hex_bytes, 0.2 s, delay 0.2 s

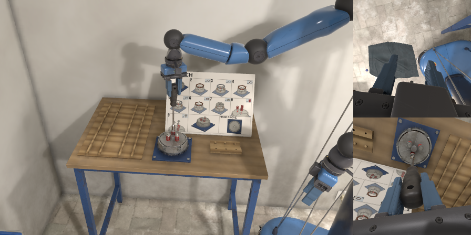R -6 629 1131, 0 100 0, -93 0 -37, 31. L 437 776 707, -34 94 -1, 42 17 89, 50. Base. Camera 920, 1 56 83, 100 -1 0

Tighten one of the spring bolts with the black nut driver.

7F68148017FA7EAD5BC4F80080080080080080078C800800800
